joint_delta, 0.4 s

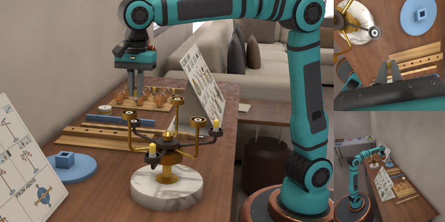R joints -47 7 87 0 85 125, 520 494 219, 0 -1 -100, 98 21 0, 13. Base. Camera -48 1437 537, 42 -85 -32, -89 -45 2

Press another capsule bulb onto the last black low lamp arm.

R434534466504499565487 B500500500
